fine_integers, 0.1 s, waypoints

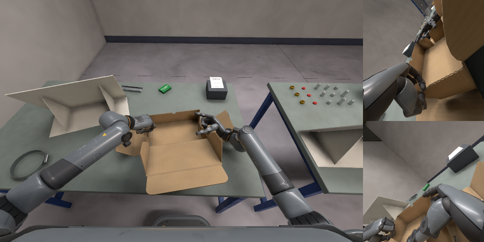R 557 -82 82, 2 100 -8, 100 -2 -3, 71, tips 19 -13 122, 29 105 124, 6 44 75, -13 40 66. L 539 168 47, 21 2 -98, -57 81 -11, 0, tips 12 -35 108, 24 -46 107, 6 -45 62, -14 -42 56. Base. Head 0 52. Camera 121 -1 659, 62 0 -79, 0 -100 0
55672,-8204,8196,-12986,-12353,-11551,7061,1936,-1257,12171,2901,10549,12367,560,4360,7485,-1308,3994,6638,53924,16806,4726,-8960,27911,-698,0,1235,-3460,10817,2387,-4626,10749,560,-4525,6218,-1353,-4238,5586,0,0,0,-9,9084

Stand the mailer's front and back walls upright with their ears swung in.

56170,-8007,6895,-12976,-12445,-11666,6936,1399,-1156,12172,2893,10546,12383,560,4356,7489,-1323,3993,6648,53815,17030,3313,-9143,28278,-533,65,1930,-4939,9926,2290,-3651,9936,560,-4517,6367,-1339,-4219,5655,-5,-1,3,-43,9069
